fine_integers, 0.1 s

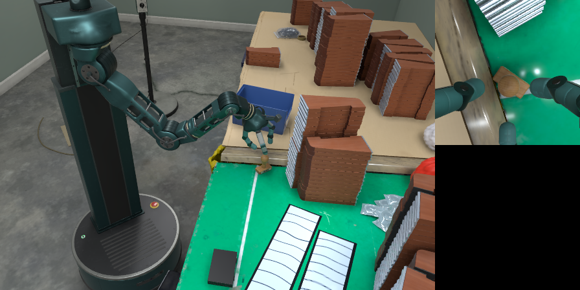R 432 452 881, 24 26 -94, 6 -97 -25, 52, tips 0 -34 152, 30 17 152, -30 17 152. Camera 1211 -290 1705, -65 45 -61, 56 83 2
43166,45187,88102,-28606,-454,-3649,5225,0,-3438,15211,2973,1717,15242,-2993,1728,15238

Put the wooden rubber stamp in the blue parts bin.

43362,45310,86990,-28592,-442,-3639,5222,0,-3461,15217,2955,1733,15201,-2977,1745,15178
